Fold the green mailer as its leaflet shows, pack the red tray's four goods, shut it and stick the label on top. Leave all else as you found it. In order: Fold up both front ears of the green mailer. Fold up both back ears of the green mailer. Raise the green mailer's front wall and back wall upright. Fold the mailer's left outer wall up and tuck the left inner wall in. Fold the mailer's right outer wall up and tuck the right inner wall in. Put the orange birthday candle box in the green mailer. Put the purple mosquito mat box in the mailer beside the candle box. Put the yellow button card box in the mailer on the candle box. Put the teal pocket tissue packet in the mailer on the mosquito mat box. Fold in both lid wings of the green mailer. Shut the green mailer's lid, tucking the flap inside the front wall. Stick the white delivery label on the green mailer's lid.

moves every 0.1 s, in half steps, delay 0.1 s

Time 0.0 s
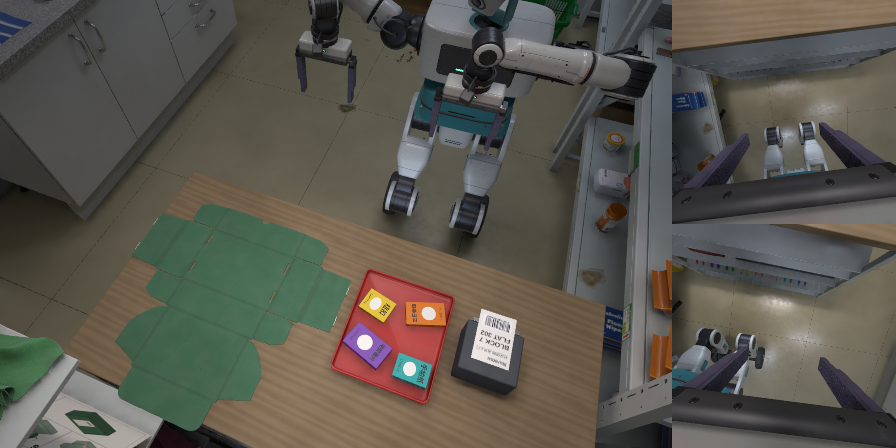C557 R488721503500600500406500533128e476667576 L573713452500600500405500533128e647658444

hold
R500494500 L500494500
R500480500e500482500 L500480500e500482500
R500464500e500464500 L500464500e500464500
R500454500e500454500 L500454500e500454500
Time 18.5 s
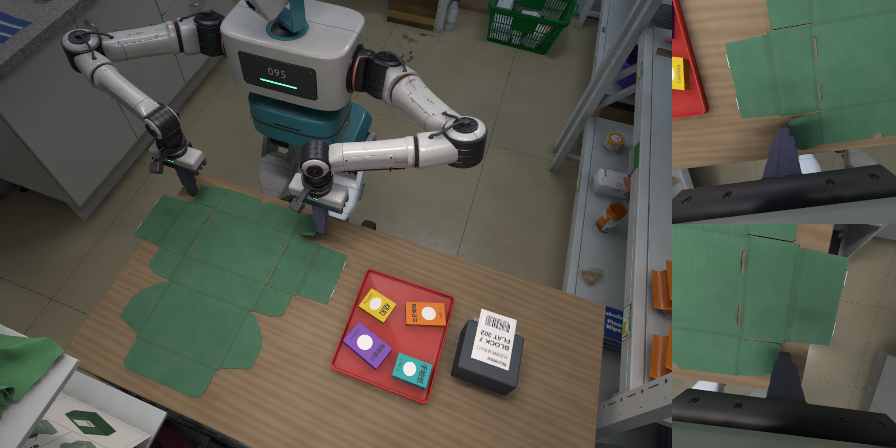C557 R396753440499600500407499536000e341675490 L486744406501600500406501535000e560671410

R503500498 L449462519503502505500
R502500499 L438472523503502510500e462480489
L431486527505500513500e466488489
L429500528507500517500e466500489
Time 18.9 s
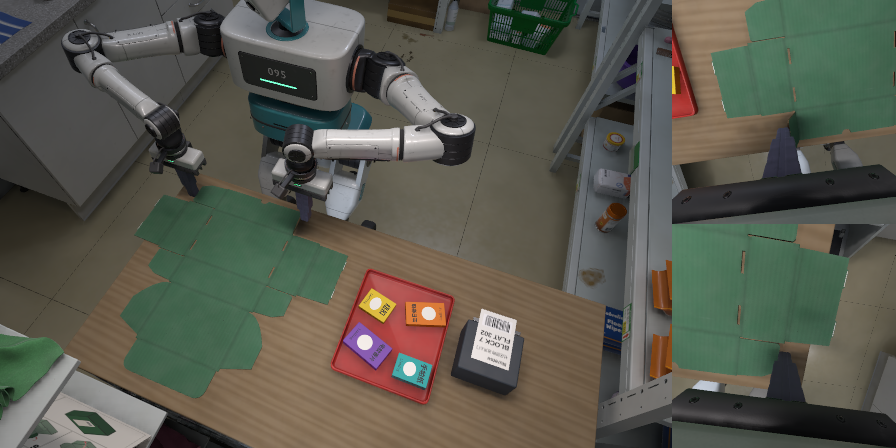C557 R396753440500600500406500535000e341676490 L475737410497600501407497536000e553666408

L431516527507500517500
L440538524505500518500
L452554520504500516500
L475556512504500511500
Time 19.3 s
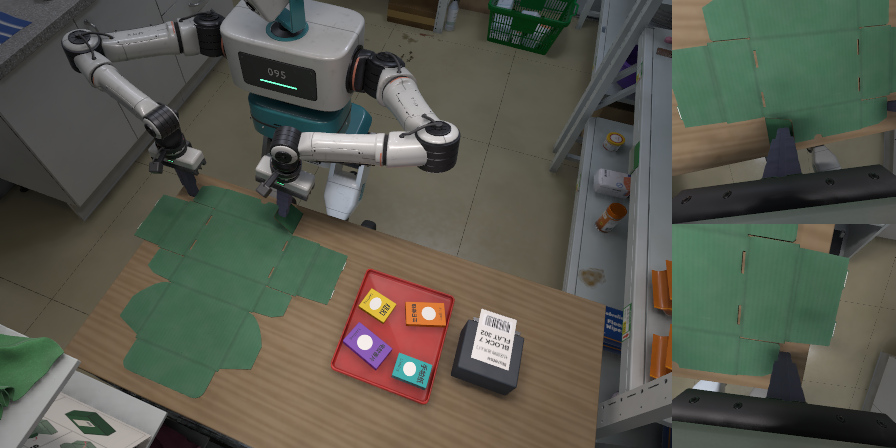C557 R396753440500600500406500535000e341676490 L461742415485599506408484535000e546669405

L490546503504500507500
L500536500
L502530499
R502500499 L502518499
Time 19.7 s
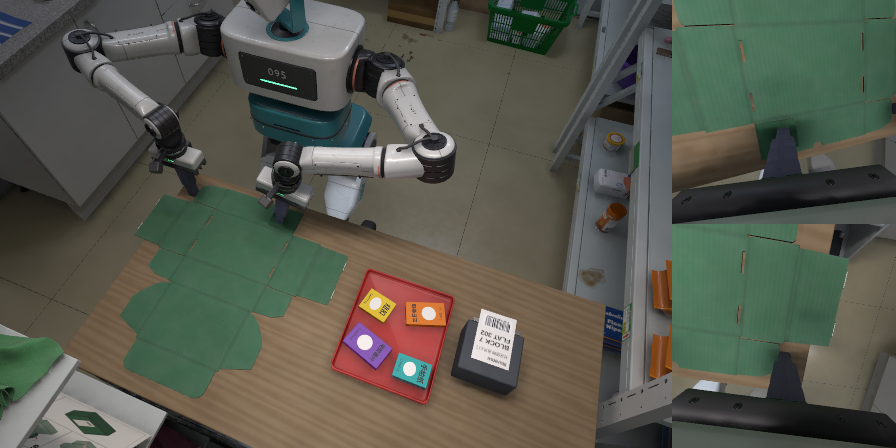C557 R396753440500600500406500535000e341676490 L458751416481598507409479535000e545675404

R503500498
R503494498
R503484498
R505474497
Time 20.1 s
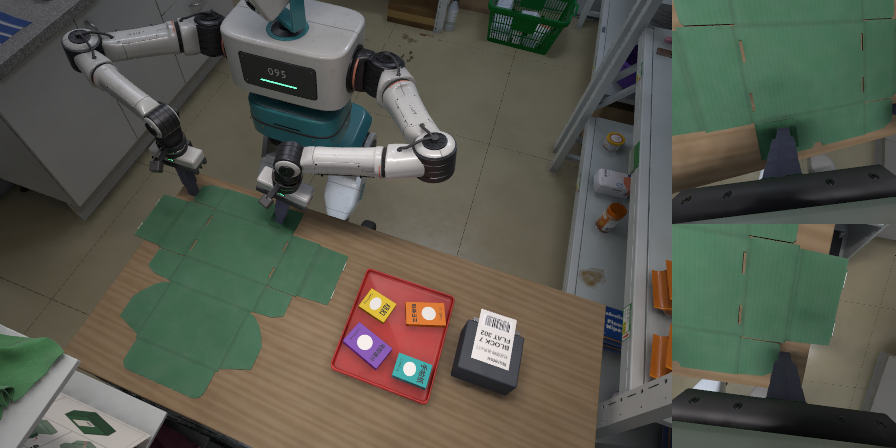C557 R396752440500600500407500535000e341675490 L458751416480598507409479535000e546675404

R509466495e508476493
R517460493
R525456488 L502518499500500500500
R537458484
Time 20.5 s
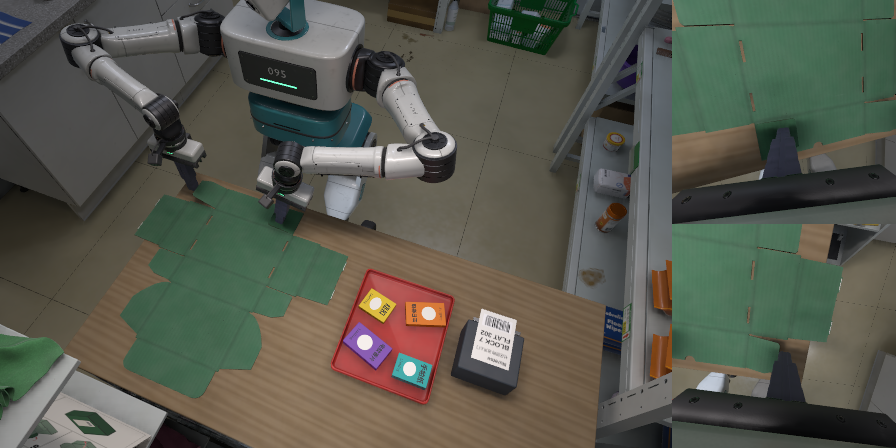C557 R398744439499600500407499535000e342671489 L458751416480598507409479535000e545675404

R548460480498500497500
R562472475497500490500
R568486471495500487500
R573508471496500484500
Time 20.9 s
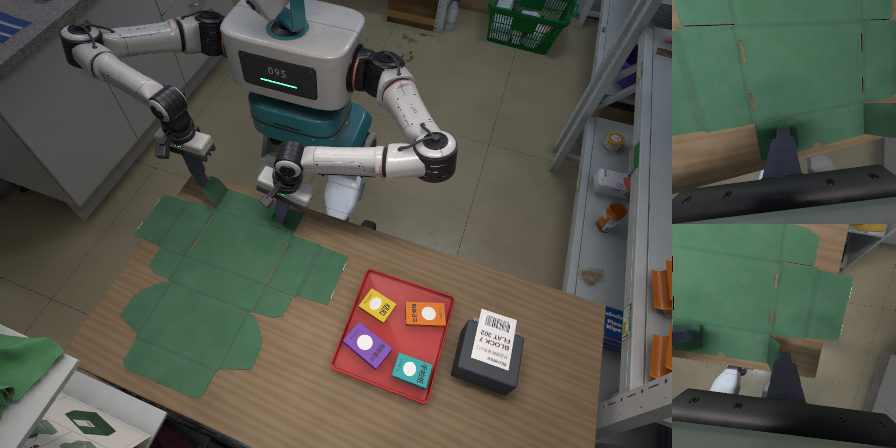C557 R411736434504600498407505536000e348667480 L458751416480598507409478535000e546675404

R572526469495500482500e518514467
R562540472493500483500
R547552478493498483500
R526554490495500487500
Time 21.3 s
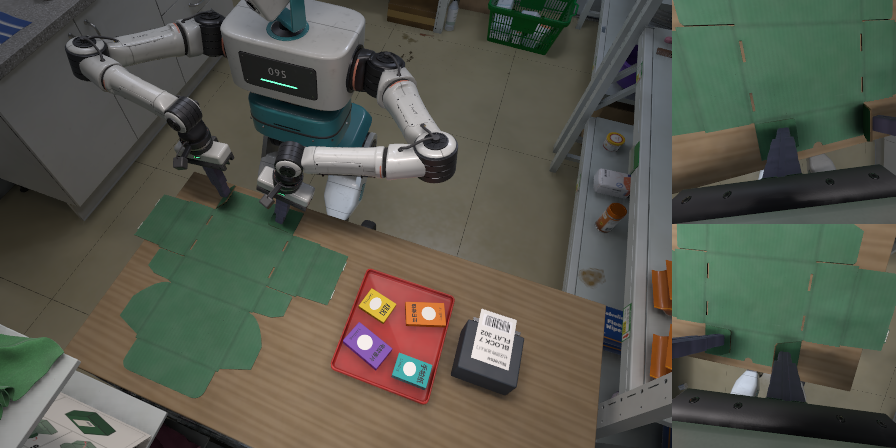C557 R424742429515599494408516535000e351670475 L458751416480598507409478535000e546675404

R509546495496500493500
R501534497
R499522498
hold
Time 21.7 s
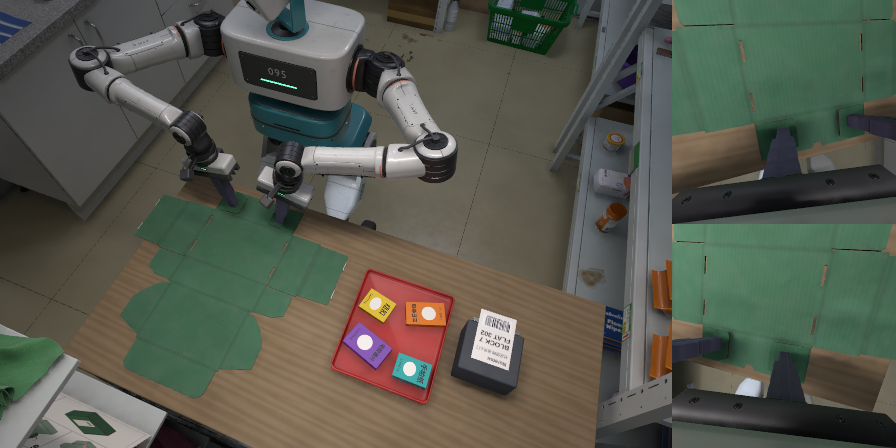C557 R426751429519598492408521534000e350677474 L458751416480598507409478535000e546675404

R497508499
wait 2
R490472503502500503500 L511482496500500496500
R479436507504502507500 L520446491498500492500
R467420511503502510500e498450517 L530422488495500491500e514454513
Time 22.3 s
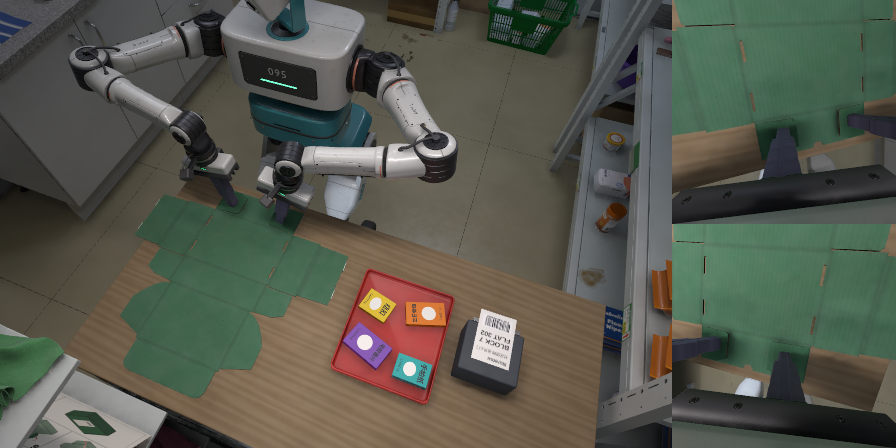C557 R425749429519598493408520535000e350676475 L459750416481598507408480535000e546675404

R456430515505500513500 L540424482496500489500e519454514
R439450506507500512500 L549444465495500487500e519468514
R425470494507500512500 L551464448494502485500e519484510
R413494475505500513500 L548488425497500486500e515496506
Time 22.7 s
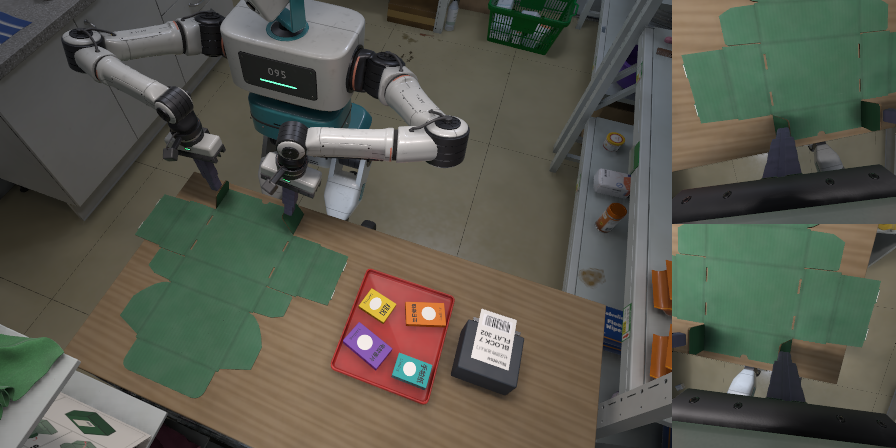C557 R413733431509599496407510536000e348666481 L469734410490599503407489535000e551666408

R408510458504500511500 L540508407496500489500
R409520448505500509500 L532520397497500490500
R415522442502500508500 L525524397496500493500
R427526431 L510526398497500495500
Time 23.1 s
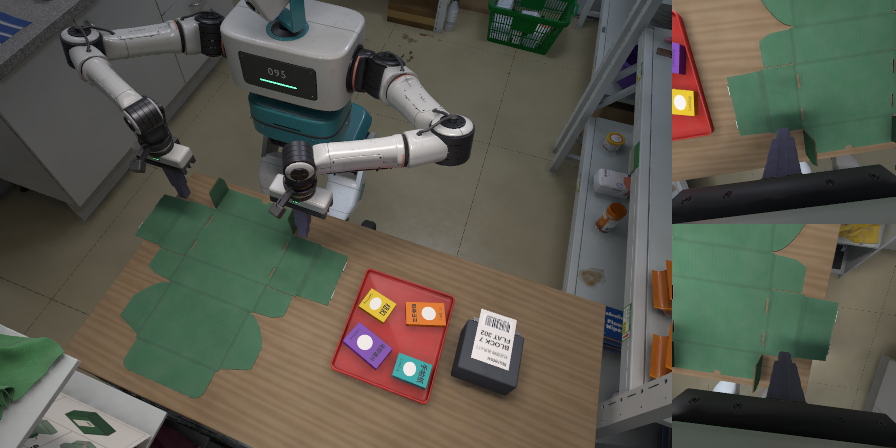C557 R394735421502600500407502536000e347669481 L478735390498600502407497536000e551668407

R438530422499500503500 L493530398
R445536414 L480536399e444514481
R452536410499500503500 L475538402497500499500
R459536415 L473538410
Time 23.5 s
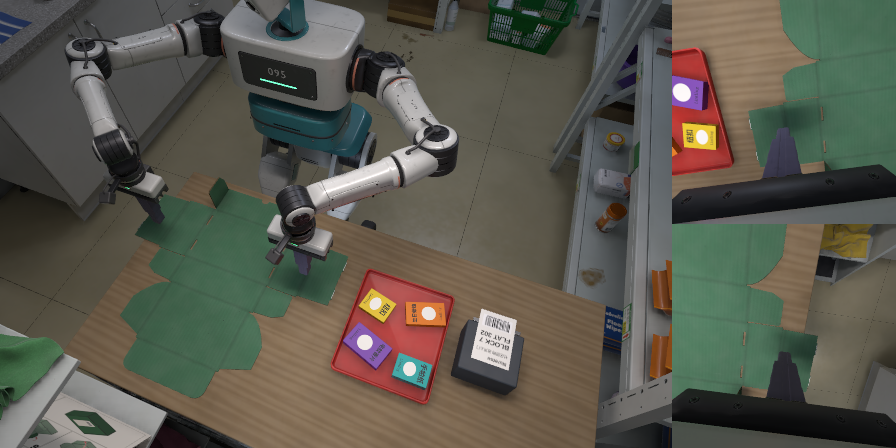C557 R382741406501600501407501536000e351672475 L477741370500600502407499536000e544671404

R466540427 L475540422
R480544456 L482544451
R495544482 L489544481
R502526495 L496528497
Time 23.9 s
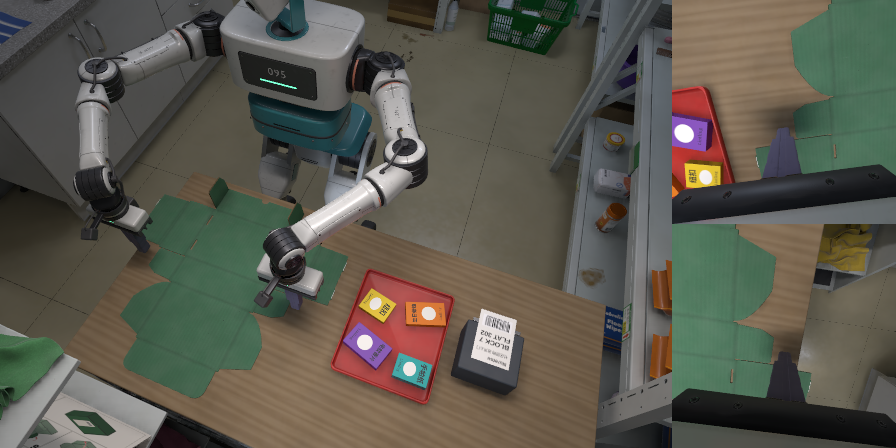C557 R374750392500600501407500536000e358678465 L473749354500600501407500536000e531676401

hold
R502500499 L498502501
hold
hold
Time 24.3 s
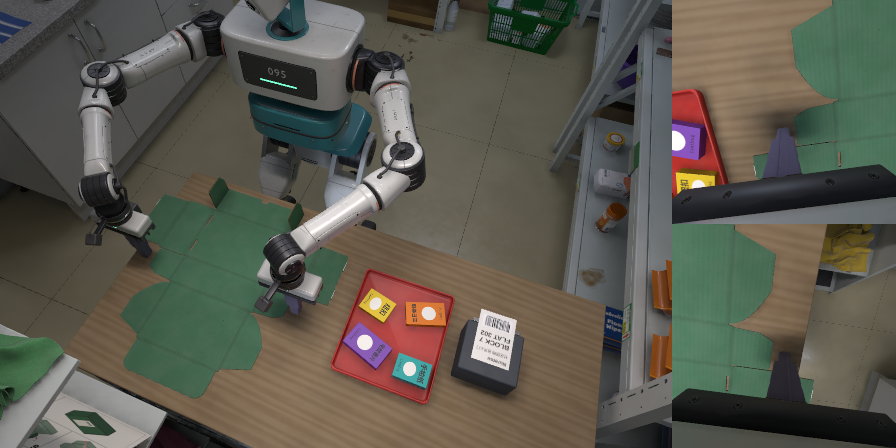C557 R374753392500600500407500536000e359679464 L472753354500600500407500536000e530678401

hold
R511500496 L490500503
R518502492 L482500505
R518502492 L482500505
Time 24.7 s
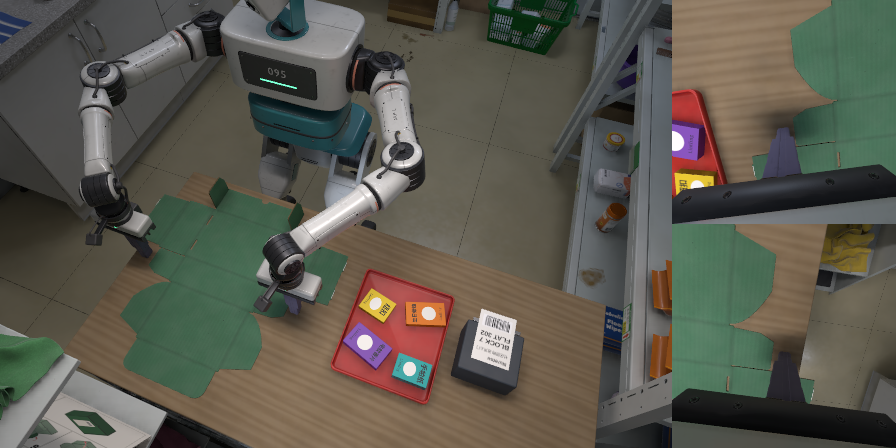C557 R375753391500600500407500536000e359679464 L471753354500600500407500536000e530678401

R511500496 L489500504
R508500498 L493492504
L493484504
L490474503
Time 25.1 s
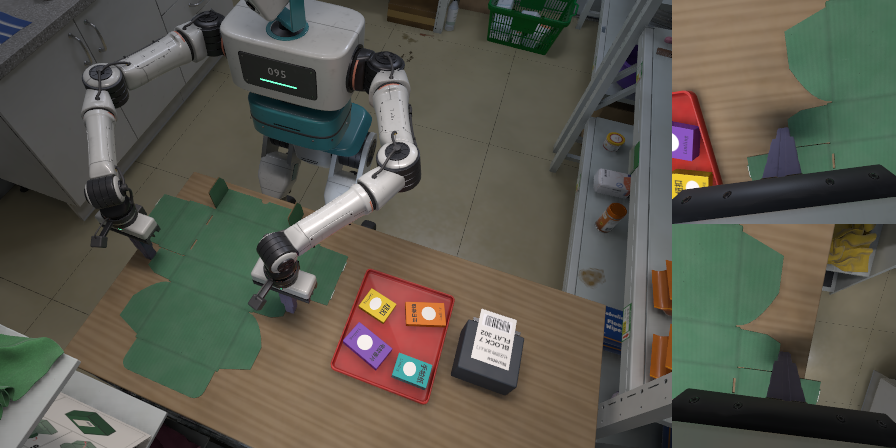C557 R377753390499600500407499536000e360680463 L470752355501600500406501535000e528678401

L487466505
R506500499 L479458507
L470456512
L459456516
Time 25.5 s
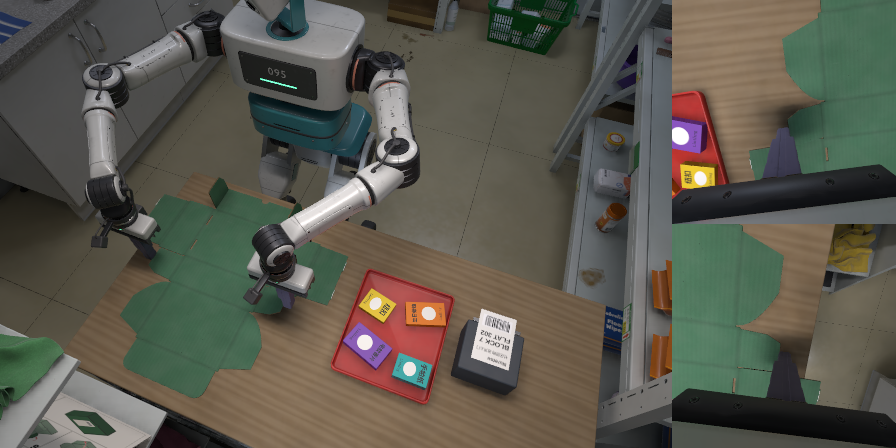C557 R377753390499600500407499536000e360679463 L468745356501600500406501535000e526674401

R505500497 L448460522500502504500
R503500498 L437472526503502510500
L427486529506502515500
L425508530507500517500
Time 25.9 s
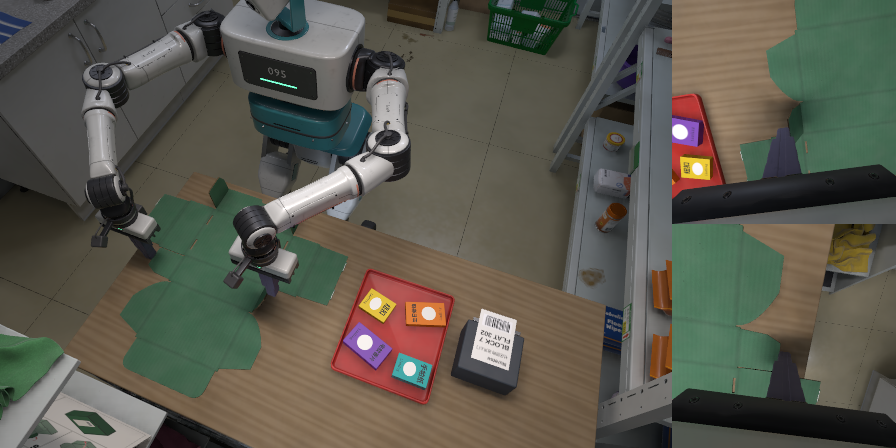C557 R377753391499600500407499536000e360680463 L457735360497600501407497536000e520671402

L427528529507500517500
L440552524508500514500
L452556520506500515500e492530498
Re502492499 L472554511504500511500
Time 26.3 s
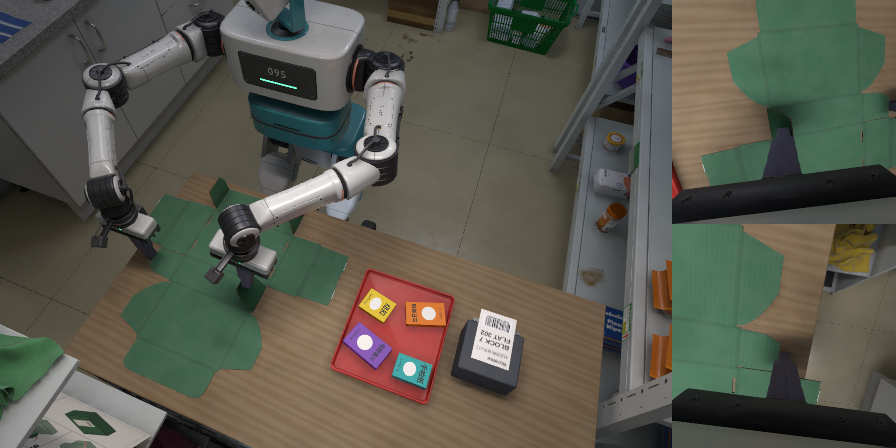C557 R378753390500600500407500536000e360680463 L442742365486599506408484535000e515677401

L490546503502500508500
L500538500
L500528500
R502500499 L500518500
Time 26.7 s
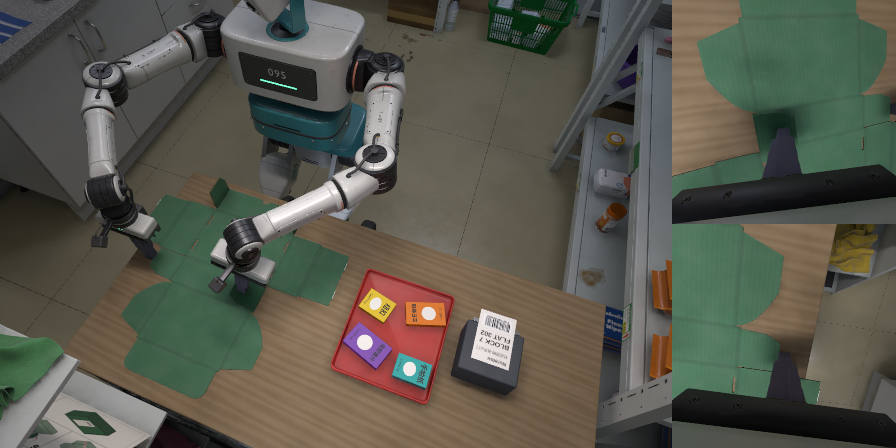C557 R378753390500600500407500536000e360678463 L440751366480598507409479535000e517681401

hold
R503494496
R503486498
R505476497
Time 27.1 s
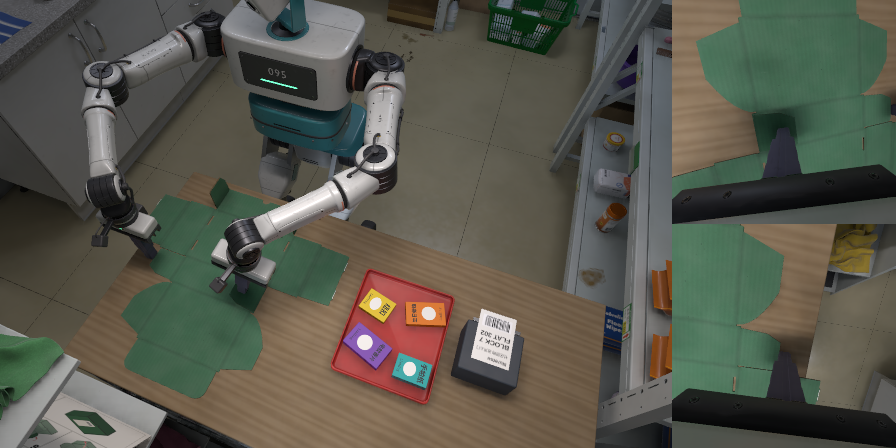C557 R378752390500600500407500536000e361678463 L440751366480598507409479535000e517681401

R509468495 L500518500
R516460491
R524458489
R537458484499500498500
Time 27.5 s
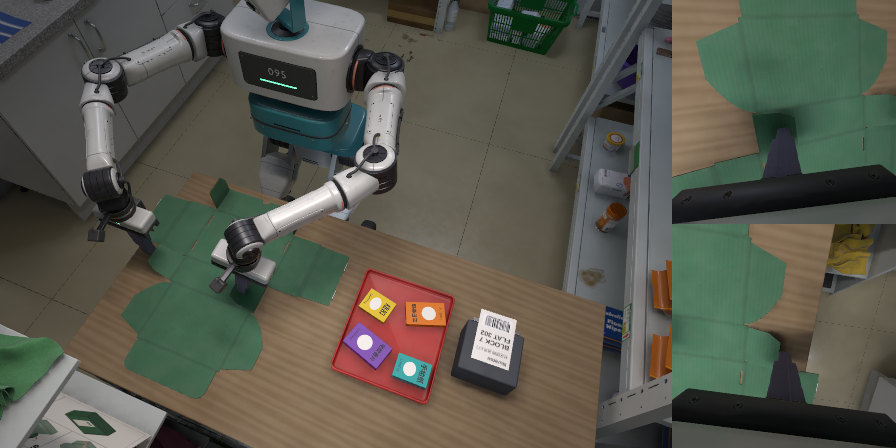C557 R380744390499600500407499536000e363674462 L440751366480598507409479535000e517681401

R547460478498500497500
R561472473497498490500
R568486471495498487500
R574508468494500485500
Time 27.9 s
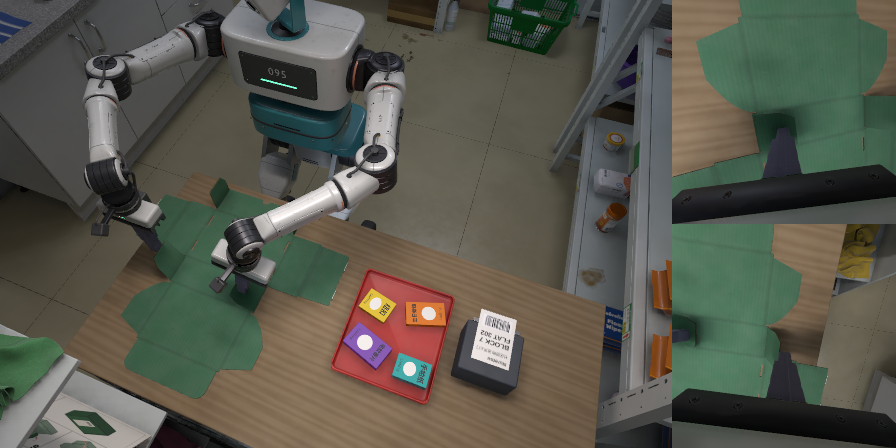C557 R391736386504600498407504536000e368672458 L440751366480598507409479535000e516681401

R572528469494500485500
R562552475496500484500
R545568482496500484500
R518570492497500490500
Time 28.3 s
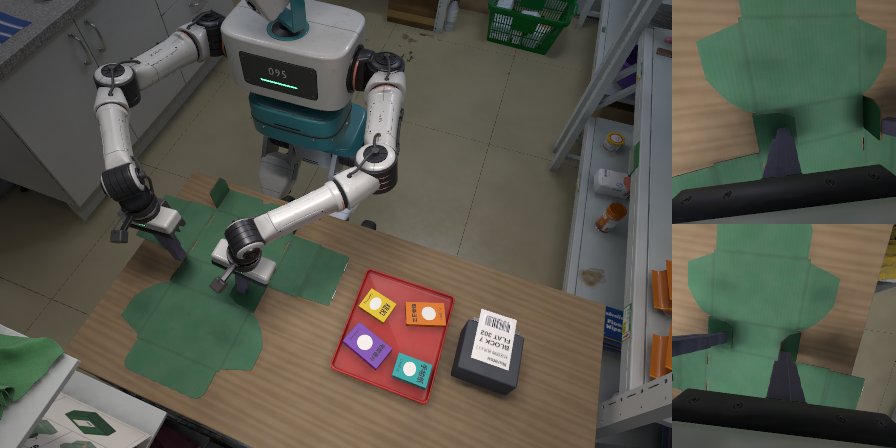C557 R405739380514599494408516535000e371675455 L440751366480598507409479535000e517681401

R506554494497500495500
R501534497499500498500
R499524498
hold
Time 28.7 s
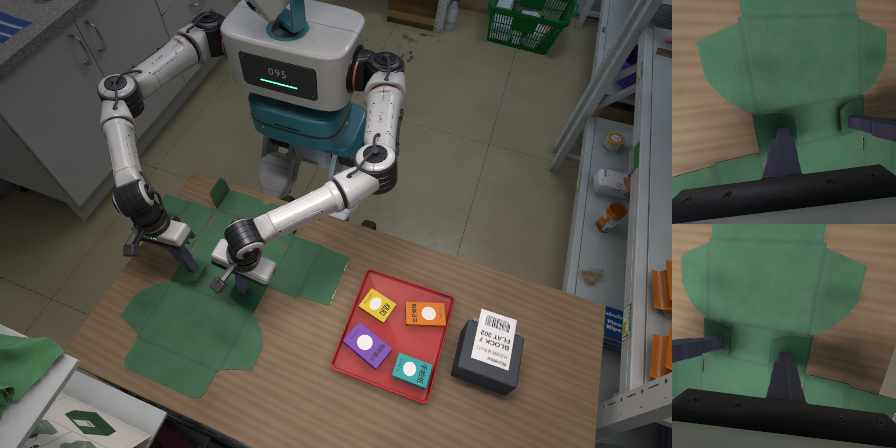C557 R407750379519598492409521535000e370682455 L440751366480598507409479535000e517681401

R498508497
hold
hold
R489470501501500502500 L508486498501502497500
R480434505503500505500 L517456493500502496500
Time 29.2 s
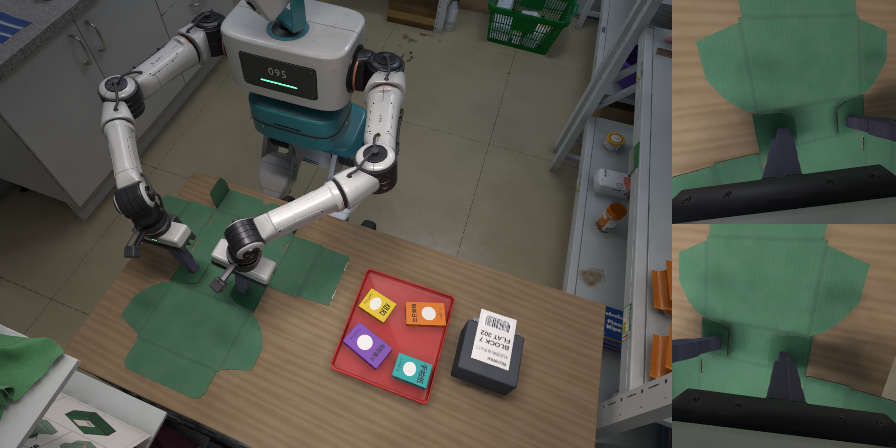C557 R408751379519598492409521535000e370682455 L440751366480598507409479535000e517681401

R467418511503500510500 L525430488496500493500
R460426518505502513540 L533428489495500491500
R461446520507514512540 L539440487496498489500
R473464517506530510540 L544452493497492486540
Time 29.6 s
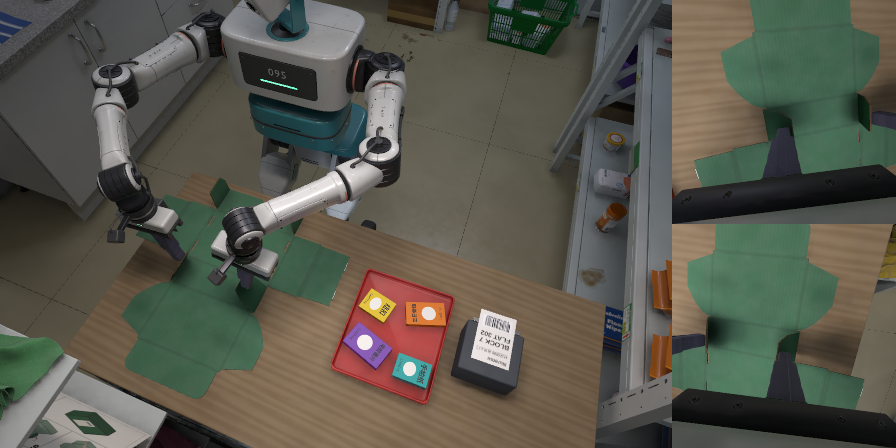C557 R400734382512599495408513538000e369672457 L446737364486599505408485536000e519673402

R493480516507546508540e499474507 L538468522499474489540
R505492513506560503540e502478503 L524484555499458494540
R513496511504564503540 L517494575500450496540
R512496514504564503540 L514496582500446496540
